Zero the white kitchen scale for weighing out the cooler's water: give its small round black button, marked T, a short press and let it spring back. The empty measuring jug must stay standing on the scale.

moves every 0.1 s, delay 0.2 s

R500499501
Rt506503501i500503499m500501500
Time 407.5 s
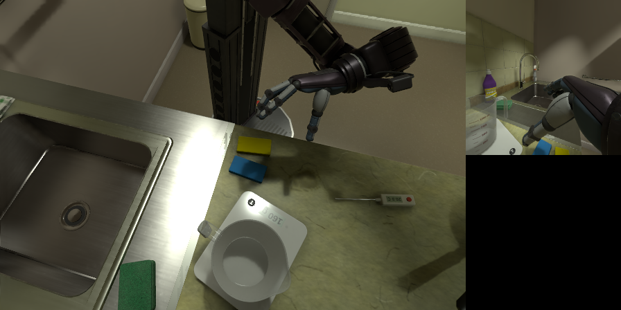C564 R528587309456566439411462523081t513490603i518589604m503590605r489590602l476588586e577617376

Rt531522501i501508497m500508499r500503499
Rt549548489i503521488m500521494r499511496l498504498
Rt543569472i504526481m500528489r497523487l495508494
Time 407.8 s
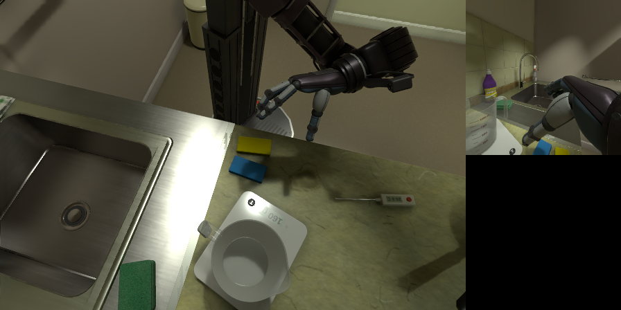C564 R528587309456566439411462523081t516491604i518591604m503590605r489590602l476588586e577617376

Rt510575460i504523481m500525486r496526483l492513488
Rt489554469m500518487l492512488
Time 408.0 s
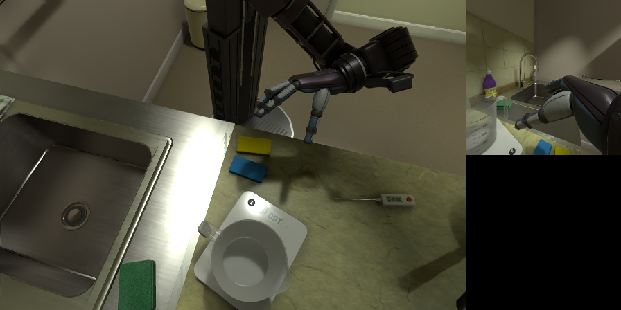C564 R528587309456566439411462523071t553519601i520603598m503604602r489597600l475589585e577617376

Rt482528484i501504496m501508493r499508493l495506494
Rt490508497i499500500m500501499r500503497l497503497
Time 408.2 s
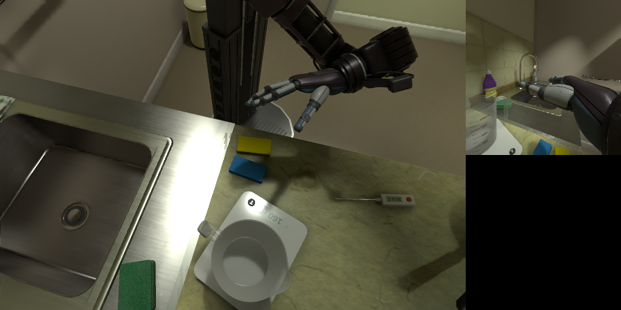C564 R528587309456566439411462523037t565568573i522616587m503621593r486615588l471596580e577617376

Rt495495505i494480515m500481511r500492507l499499501
Rt493483509i492451523m500437512r502458517l502481510
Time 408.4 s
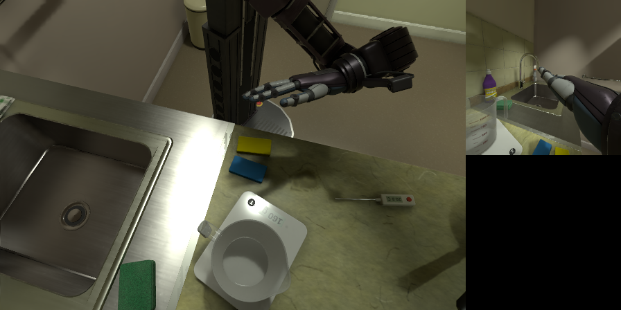C564 R528587309456566439411462523025t552584564i522617585m504626589r486619584l468599577e577617376

Rt484471509i494434516m501417483r505423500l509447506
Rt475463500i498448505m502437464r505427467l513437481
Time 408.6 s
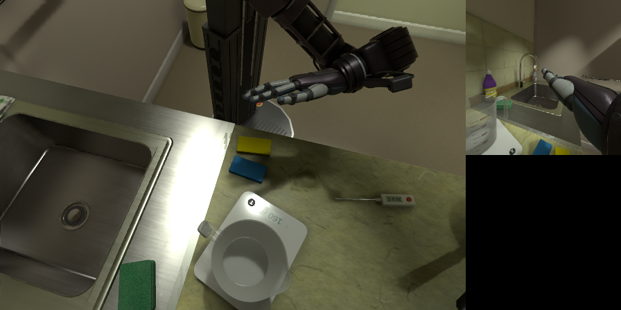C564 R528587309456566439411462523008t548578570i517596601m503601602r486607594l468595580e577617376

Rt477469495i500472498m501472466r503457455l510456464
Rt484480496i500487497r501489469l507484469
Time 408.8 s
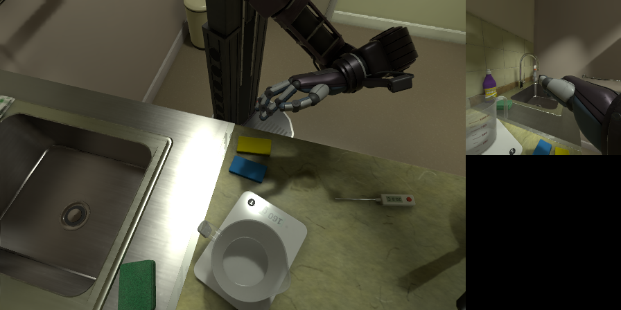C564 R528587309456566439411462523000t539564574i514562608m504550591r490558596l474562587e577617376

Rt491491497i500493498m500498494
Rt497498498m500499495l501500496
